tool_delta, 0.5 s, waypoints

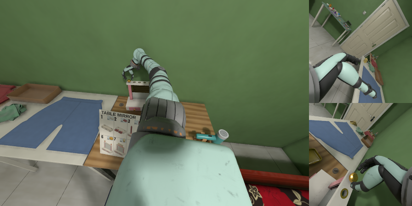R -182 449 712, 0 100 -1, -100 0 8, 37, tips 12 15 104, 18 64 105, 4 64 105. L -404 357 -123, -32 -1 95, 91 -29 31, 81, tips 13 10 103, 18 -89 104, 3 -89 105. Base. Head -80 45. Camera 719, 3 71 71, 100 -5 0

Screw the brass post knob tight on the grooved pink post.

R500500517t500500500i500500500m500500500 L500500500500500500500 B500500500 E500500
